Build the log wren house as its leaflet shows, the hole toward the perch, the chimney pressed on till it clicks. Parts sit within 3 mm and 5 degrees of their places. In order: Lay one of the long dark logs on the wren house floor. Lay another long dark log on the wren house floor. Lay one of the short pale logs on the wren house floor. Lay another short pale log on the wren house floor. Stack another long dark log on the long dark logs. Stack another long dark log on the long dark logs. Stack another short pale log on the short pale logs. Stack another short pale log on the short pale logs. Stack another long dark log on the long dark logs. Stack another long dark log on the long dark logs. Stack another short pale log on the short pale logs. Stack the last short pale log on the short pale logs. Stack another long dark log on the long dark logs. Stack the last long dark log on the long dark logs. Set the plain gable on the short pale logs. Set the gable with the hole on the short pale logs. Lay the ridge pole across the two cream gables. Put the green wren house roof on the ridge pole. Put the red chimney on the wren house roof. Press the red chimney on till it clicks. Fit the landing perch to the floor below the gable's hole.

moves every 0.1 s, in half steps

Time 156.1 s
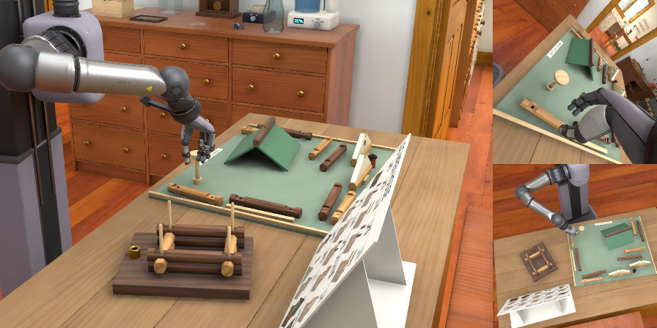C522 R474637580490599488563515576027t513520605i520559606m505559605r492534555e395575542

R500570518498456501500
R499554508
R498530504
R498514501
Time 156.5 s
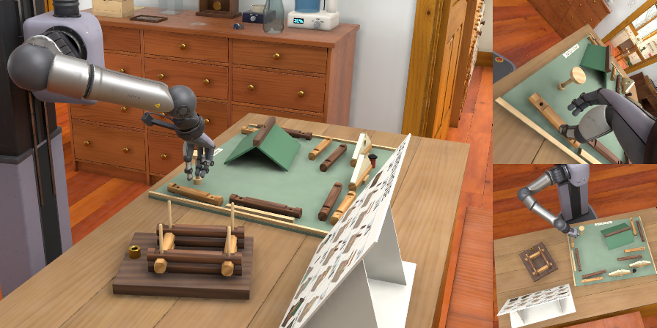C522 R474645582492599487552516584027t513520605i520559606m505559605r492534555e401575543

hold
hold
hold
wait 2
R500512503502500499500
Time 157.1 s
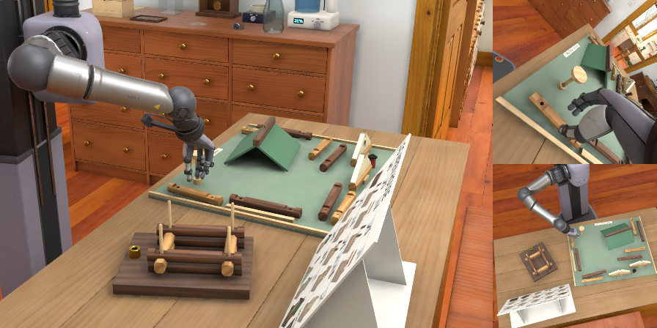C522 R474646581492599487552516584027t513520605i520559606m505559605r492534555e401575543

R500526503
R500542503
R501546502
R501544502
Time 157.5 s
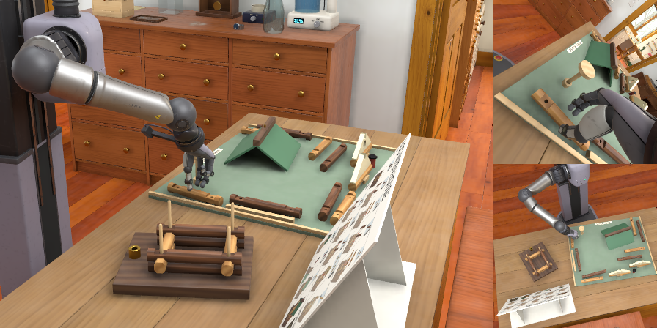C522 R474653581492599487552515584027t513520605i520559606m505559605r492534555e403576543

R500536503
R498522501
hold
hold
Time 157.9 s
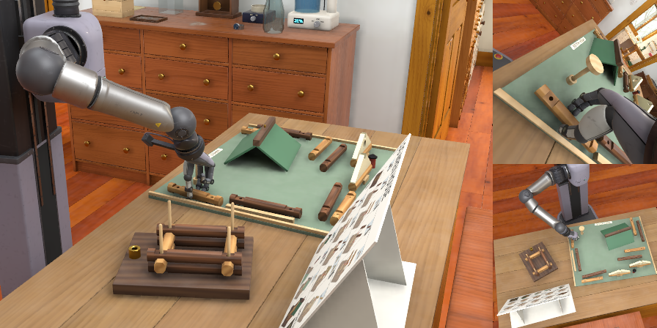C522 R474656581492599487552515584027t513520605i520559606m505559605r492534555e405577544

hold
Rt500505500i500495500m500496500
Rt500506500i500494500m500495500
Rt500506500i500494500m500495500
Rt500506500i500494500m500495500
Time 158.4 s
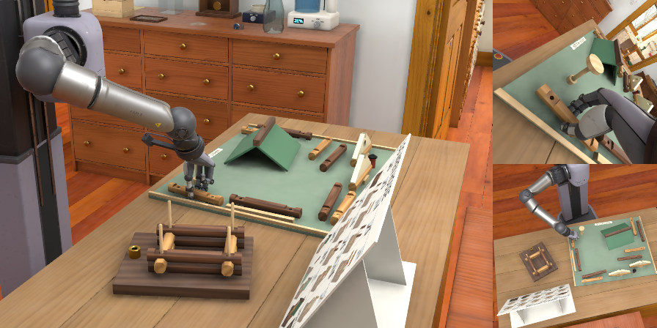C522 R474656581492599487552515584018t513524605i520554606m505555605r492534555e405577544

R500500503t500502499i500498499m500499499
Rt500507498i499497499m500498499
Rt501512496i499495498m500496498r500500498
Rt501513496i499494498m500495498
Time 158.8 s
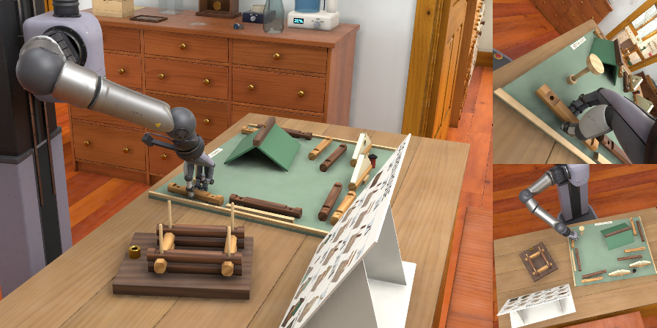C522 R474657582492599487552515584016t513525605i520554606m506554605r492534554e405577544

R501496502r500500497
R501480502i499493498m499494498
R501458502r500500498
R498426501502510499500r500500498
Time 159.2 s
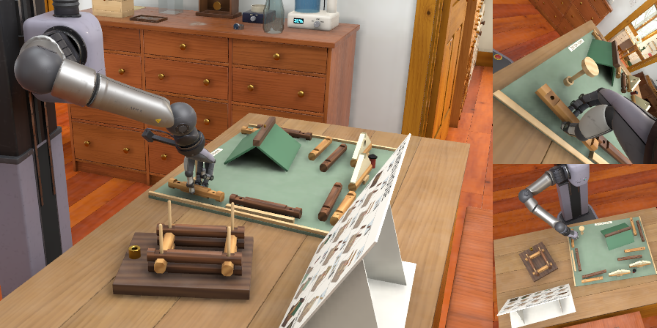C522 R474653581492599487552515584016t512526604i520554605m505554605r492534551e404576544

R497396500502522499500
R496368493502536499500r500500498e441494491
R497356477502544499500e436504491
R494370440502550499500r500501498e433522491
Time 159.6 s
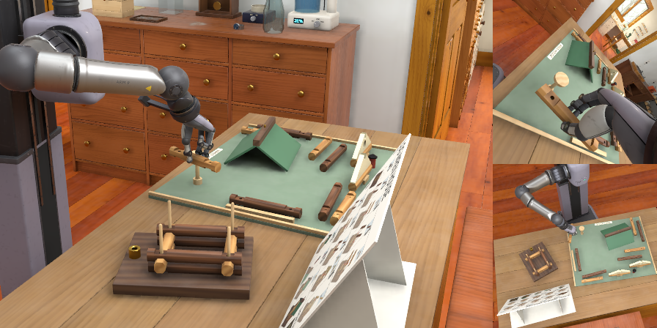C522 R473631579491599490568513572016t512525604i520553605m505554605r492534549e395575542

R488398401502552499500
R486438366502552499500
R482470349500552500500r500501499
R483490341500552500500
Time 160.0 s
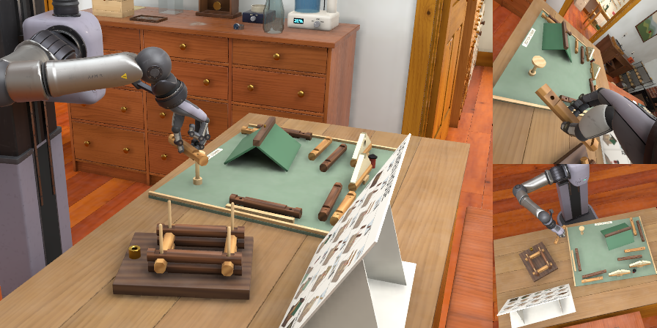C522 R471621557490599495587512548016t512525604i520553605m505554605r492535548e385583541

R482498339500552500500
R483500338500550500500
R483502338499550498500
R483502343499548498500
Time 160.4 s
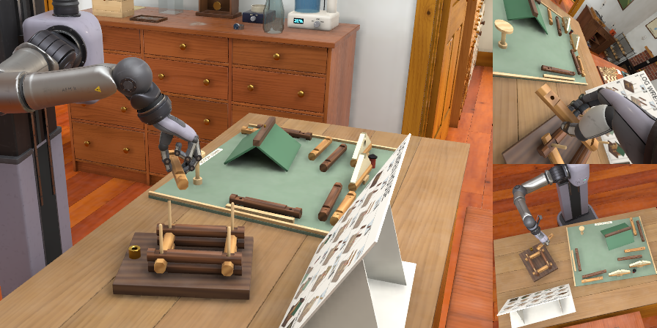C522 R469621530489599499597511521016t512525604i520553605m505554605r492536547e381588541

R483506353499546498500
R486516379497540500500
R492530408497532500500
R497538446
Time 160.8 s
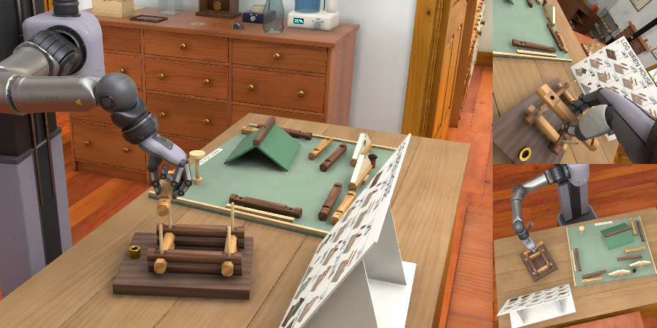C522 R466624510490599502599511498016t512525604i520553605m505554605r492536547e382586541

R498538476
R499524493
hold
hold
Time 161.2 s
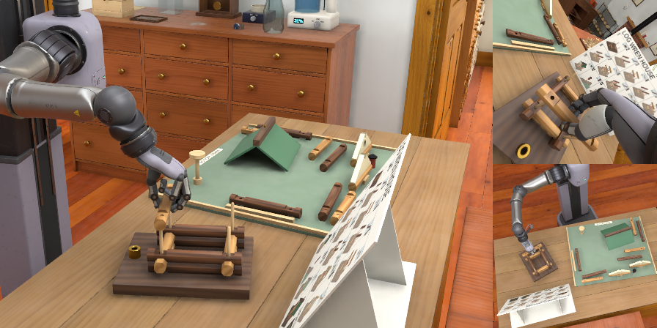C522 R466628508490599501599510496016t512525604i520553605m505554605r492536547e382586541

R500500503499502498500
hold
R500498503
hold
hold
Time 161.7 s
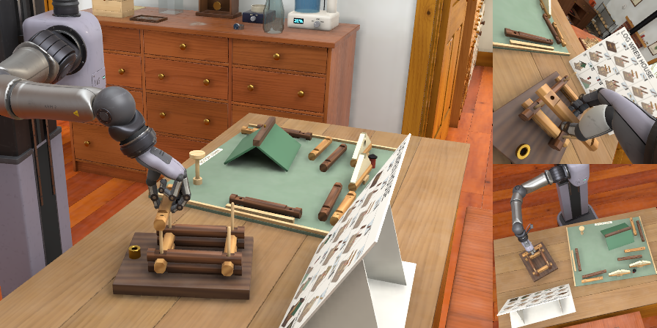C522 R466628508490600501599510495016t512525604i520553605m505554605r492536547e382587541

R497500503499500498500
R495504504
R495506504500502497500
R498506504
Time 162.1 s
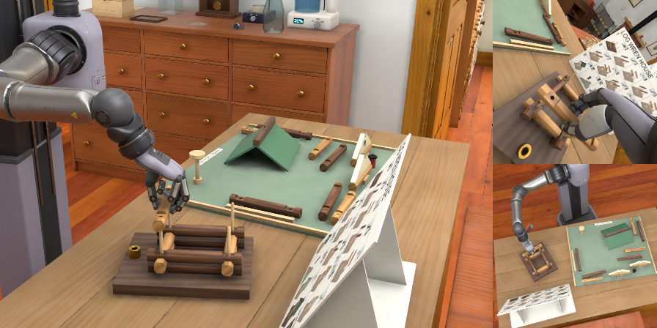C522 R466629508491600501600509495016t512525604i520553605m505554605r492536547e381588541

R500506503
R500508503
R500508503
hold
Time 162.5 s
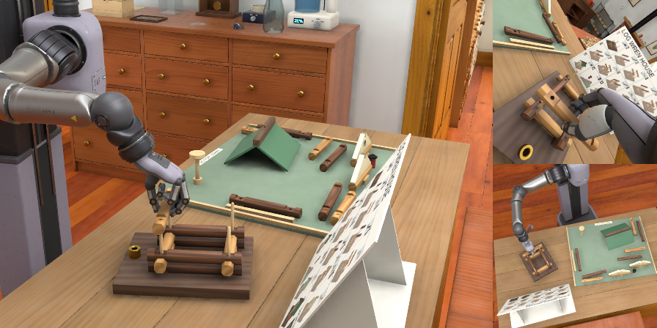C522 R466631508492600501599508495016t512525604i520553605m505554605r492536547e381589541

R501502502
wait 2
R498498501
hold
R498500501
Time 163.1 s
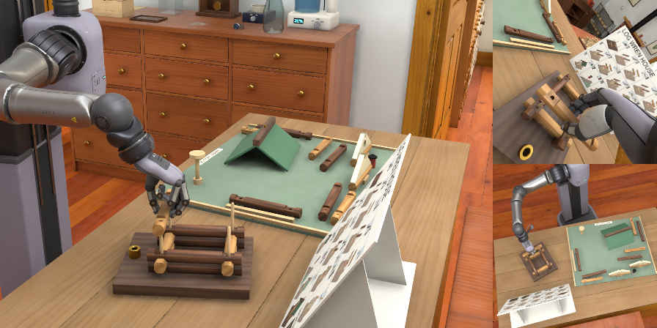C522 R466631508492600501600508495016t512525604i520553605m505554605r492536547e381589541

R500510503
R500524503
R500536503
R500540503498500501500
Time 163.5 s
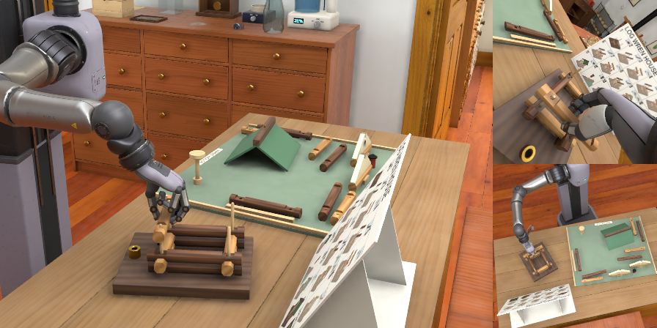C522 R466635508492600501600508495016t512525604i520553605m505554605r492536547e381589541

R497542503
R497540503
R497536503
R497530503
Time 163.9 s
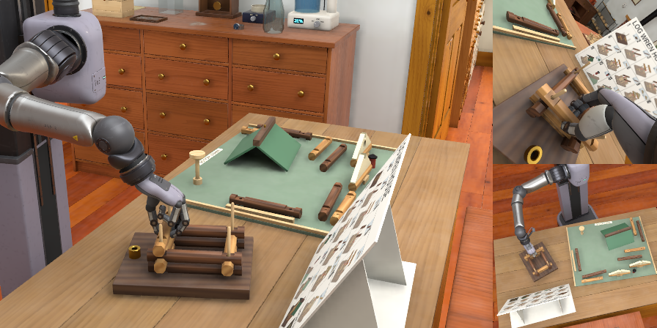C522 R466642508491600500599509495016t513526604i520554605m505554605r492536547e381589541

R498520501
hold
hold
hold
Rt501508498i499494498m500495498
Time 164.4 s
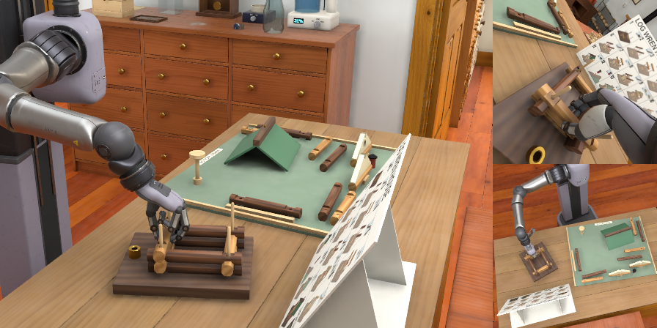C522 R466644508491600500599509495016t513526604i520554605m505554605r492536547e381589541

Rt500503499i500498499m500498499
Rt500499500i500501500m500501500
Rt500498500i500502500m500502500
Rt500497500i500503500m500503500
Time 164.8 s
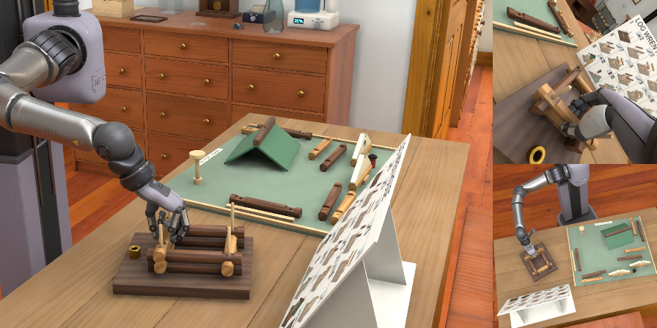C522 R465644508491600500599509495020t512524604i520556605m505556605r492536547e381589541

Rt500496500i500504500m500504500
R500498503
Rm500501500r500499503
R500494503t500499500r500499504
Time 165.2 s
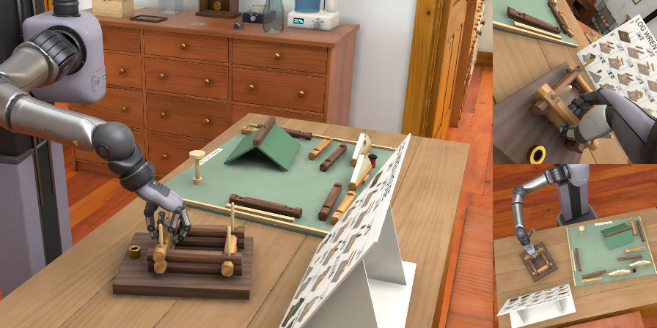C522 R465644508491600500599509495026t512520604i521559606m505559605r492535549e381589541

R500480503r500499505
R500458503r500499505
R500424503
R505396509499502498500
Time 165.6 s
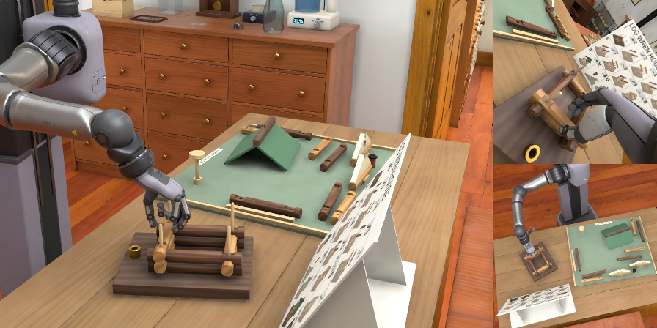C522 R465636508491600500599509495027t512520604i521559606m505559605r492534555e380590541

R521386535499508498500i499500500r500500501
R542394569499514498500
R561426603499518498500
R574458625500518497500
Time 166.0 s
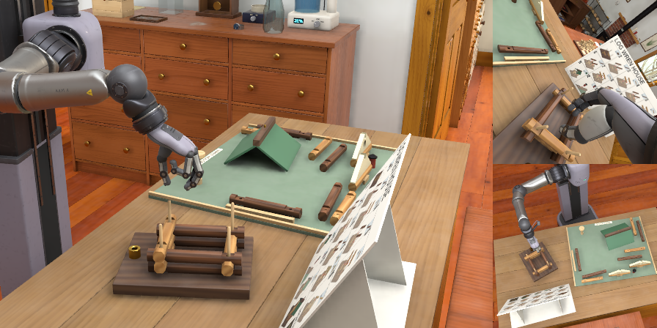C522 R472620520492600500599508487027t512520604i520560606m505559605r492534555e382587541

R582482637500518497500
R583494642500518497500
R584500643500520497500
R583500642502520496500
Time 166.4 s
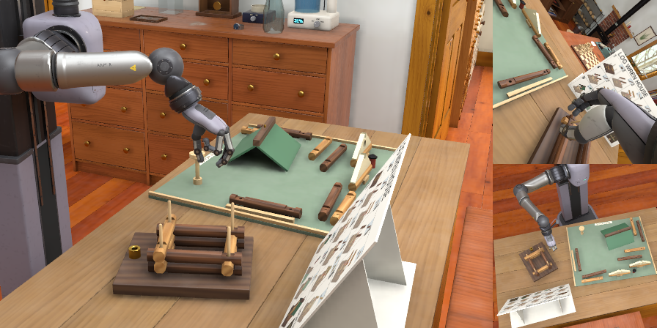C522 R487619543494600500597506476027t512520604i520560606m505559605r492534555e390577542

R579500634502518496500
R572500622502516496500
R561500603500514497500e582450534
R547500583500512497500
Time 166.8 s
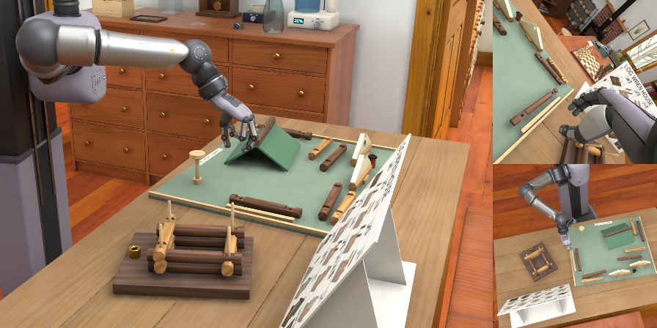C522 R498619563495600501594505467027t512520604i520560606m505559605r492534555e405564547

R530498553
R514498527
hold
hold
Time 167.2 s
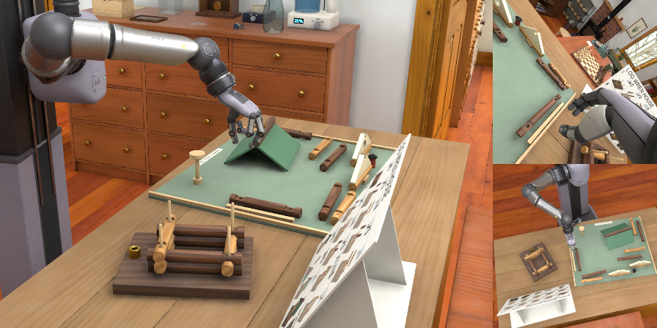C522 R501619568496600501594504465027t512520604i520560606m505559605r492534555e411562550

hold
B502499505
B509497519
B518496536
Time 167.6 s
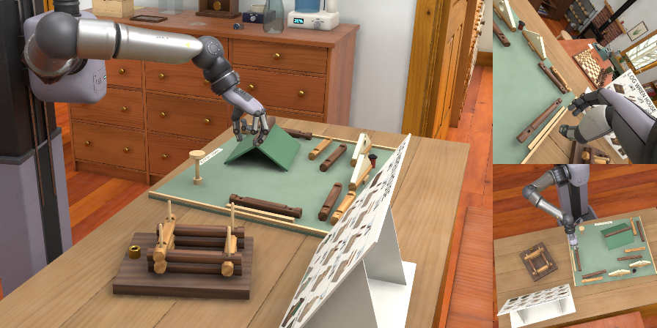C522 R505619571497600501595504468027t512520604i520560606m505559605r492534555e414562550

B526495551
B529494557
B528494555
B522495545
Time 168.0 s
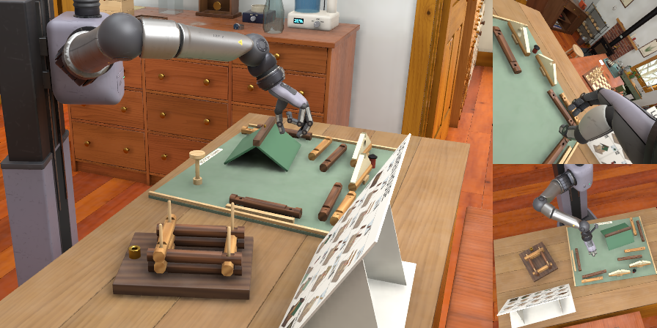C522 R530620589496600501599504484027t512520604i520560606m505559605r492534555e441562553

B514497529
hold
hold
hold
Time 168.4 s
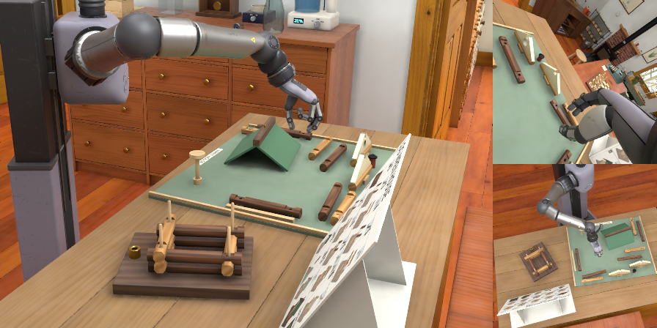C522 R533619593496600501599504487027t512520604i520560606m505559605r492534555e449562555

hold
hold
hold
hold
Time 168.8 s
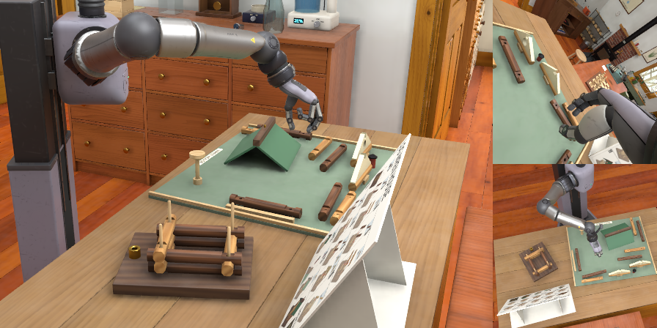C522 R534619593496600501599504487027t512520604i520560606m505559605r492534555e449562555

hold
R507498531500504500500
R518498563499506498500
R534498604499510498500
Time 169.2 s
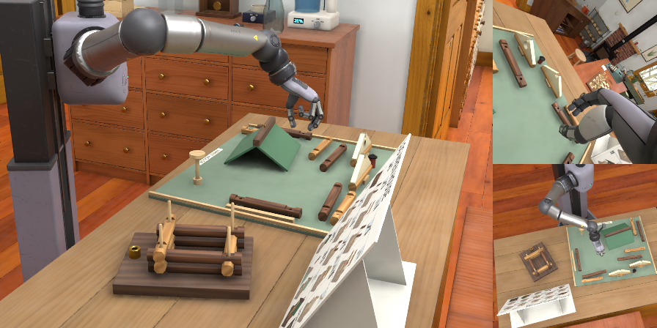C522 R535619599496600500599504485027t512520604i520560606m505559605r492534555e452560557

R542498633499514498500e582468596
R548500650500516497500e588476617
R548500660500518497500e585486629
R550500661500518497500e577496641
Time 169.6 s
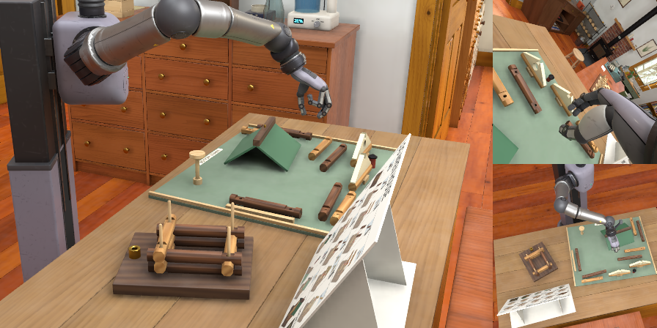C522 R543619623497600500597503476027t512520604i520560606m505559605r492534555e466555576

R548500662500518497500e569508650
R547512661499518496500e560526655
R545530652499518496500
R536564626499516496500
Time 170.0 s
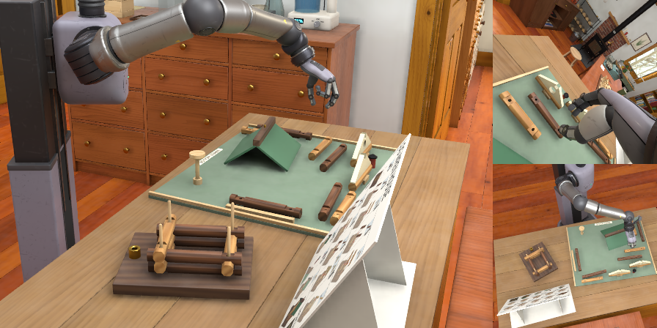C522 R552622650498600500594501465027t512520604i520560606m505559605r492534555e477559602

R525596593500516497500
R513608554500512497500
R506604526500510497500e514568545
R501580507e509550521
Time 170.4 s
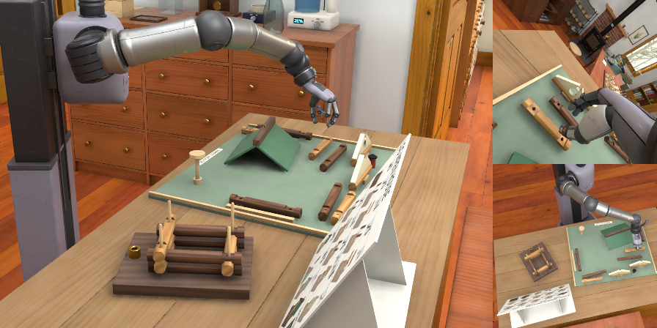C522 R554640659499600500591501458027t512520604i520560606m505559605r492534555e481571618

R498558501e506536511
R499532498e504520505
hold
hold
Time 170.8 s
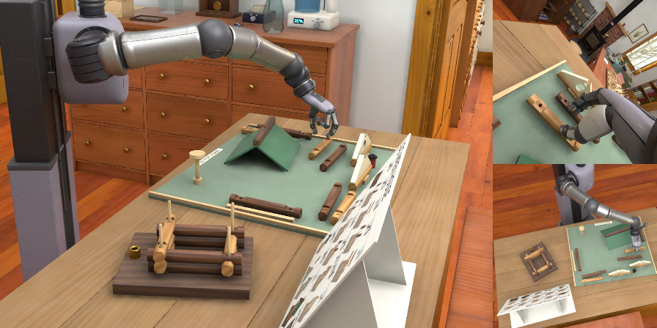C522 R555646659500600500591500458027t512520604i520560606m505559605r492534555e482575619

hold
hold
R497512500
R497528500
R497544500499502498500
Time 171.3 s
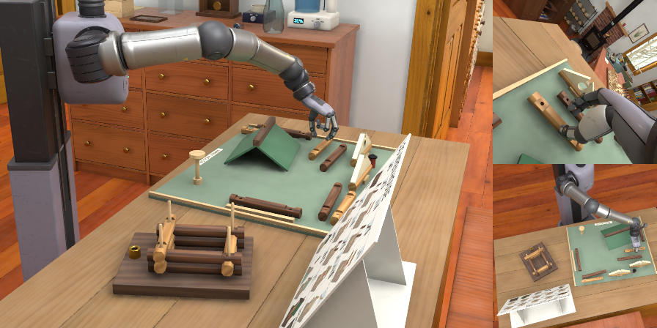C522 R554649659500600500591500458027t512520604i520560606m505559605r492534555e482576619

R498548501
R498546501
R498538501
R497524500
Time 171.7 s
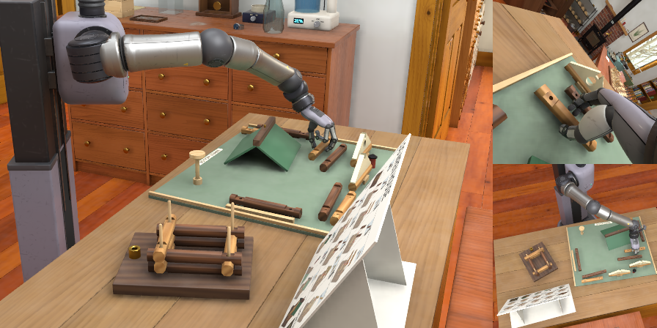C522 R554657659500600500590500457027t512520604i520560606m505559605r492534555e482581621

hold
hold
hold
Rt500504500i500495500m500496500
Rt500505500i500494500m500495500
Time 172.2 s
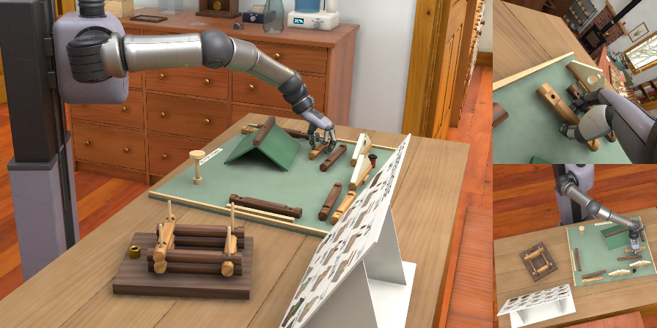C522 R554657659500600500590499457023t512522604i520557606m505557605r492534555e482582622

Ri500494500m500495500
Rt500504500i500494500m500495500
Rt500499500i500499500m500495500
Rt501504499i500498499m500498499
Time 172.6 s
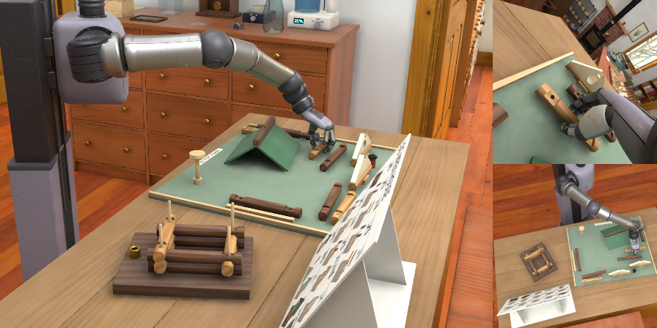C522 R554657659500600500590499457018t512522605i520553606m505553606r492534555e482582622

Rt501509497i500496498m500498498r500500498
Rt501513496i499494498m500497497
R498496501m500496498r500500497
R498480501t501511497m500495498
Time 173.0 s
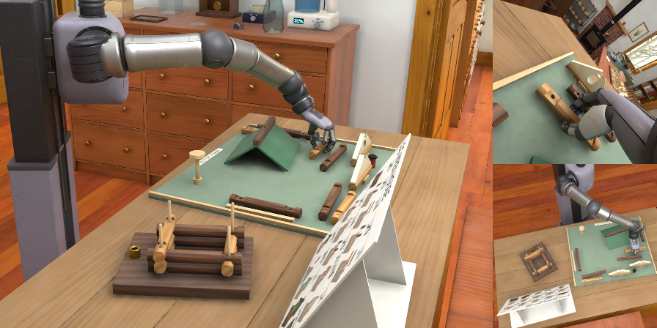C522 R554657659500600500590500457016t512525604i520553605m505554605r492534553e482582622

R498460501500498500500r500500498
R498428501500496500500r500500498e499462477
R499400498500490500500e497444468
R496376493500486500500r500500498
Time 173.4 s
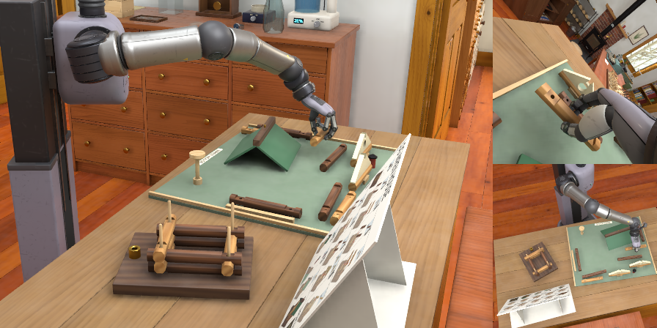C522 R555645659500600500592500460016t512525604i520553605m505553605r492534550e482576619

R493364482500482500500
R487370453500480500500r500501498
R481390420500478500500e472426394
R471426386500478500500
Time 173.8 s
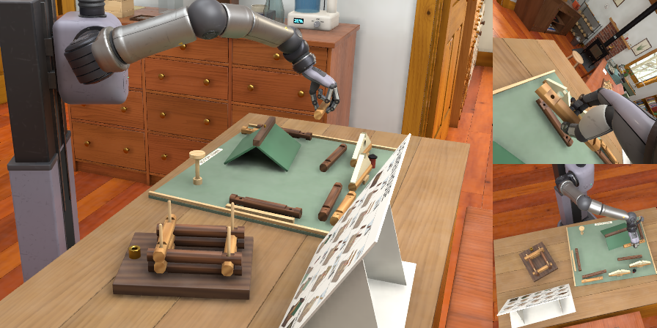C522 R553625650501600500596499471016t512525604i520553605m505553605r492535548e479562607

R467458369501478502500r500501499
R466482367501480502500
R469494378500482500500e452492382
R473498398500484500500e456502402
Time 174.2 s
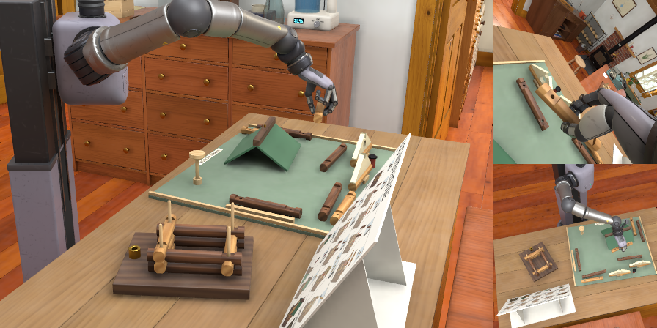C522 R548621628501600500599499483016t512525604i520553605m505553605r492536547e471556585

R477500418498488501500e462508422
R485500450
hold
R496498495
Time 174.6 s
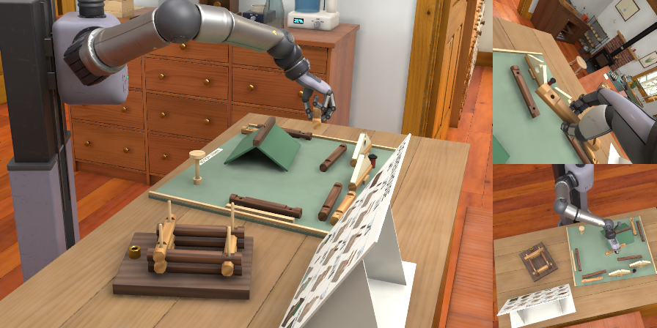C522 R546622619500600500599500487016t512525604i520553605m505553605r492536547e467557575

R498498501500500500500
hold
hold
R498498501 B498497498
